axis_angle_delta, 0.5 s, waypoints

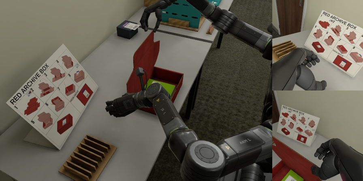R 663 -82 1112, -8 42 -90, 97 25 3, 26, tips 15 26 124, 21 67 125, 4 67 125, -13 68 122, -28 70 110. L 656 265 955, 64 -46 -62, -53 -84 8, 55, tips 15 -12 124, 21 -82 126, 4 -82 125, -13 -82 122, -27 -84 109. Base. Camera 255 804 1647, 35 -63 -69, -89 -46 -3

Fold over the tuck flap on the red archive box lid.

right position: -0.2 1.1 -2.6; rotation: 0.50 -0.84 0.20 0.3; gripper: 2.6; thumb: 0.0 0.0 0.0; index: 0.0 0.0 0.0; middle: 0.0 0.0 0.0; ring: 0.0 0.0 0.0; little: 0.0 0.0 0.0
left position: 3.4 0.4 0.0; rotation: 0.07 -0.94 -0.32 8.2; gripper: 5.5; thumb: 0.0 0.1 0.0; index: 0.0 0.0 0.0; middle: 0.0 0.0 0.0; ring: 0.0 0.0 0.0; little: 0.0 0.0 0.0
base: 0.0 0.0 0.0
